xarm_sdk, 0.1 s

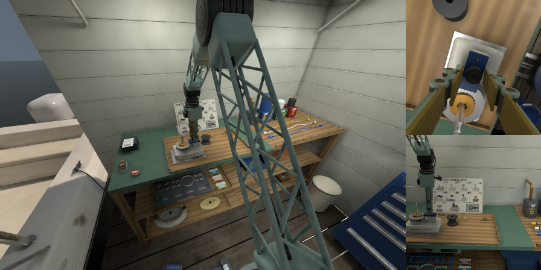R 859 -25 167, 0 0 -100, -98 -18 0, 41. Base. Camera 64 181 722, 79 -27 -55, -33 -94 0
arm.set_servo_cartesian([859.1, -25.1, 166.9, 180.0, -0.2, -79.8])
arm.set_gripper_position(199)
base.move(0.0, 0.0, 0.0)

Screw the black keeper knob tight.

arm.set_servo_cartesian([859.1, -25.2, 167.0, 180.0, -0.2, -59.9])
base.move(-0.1, 0.0, 0.0)
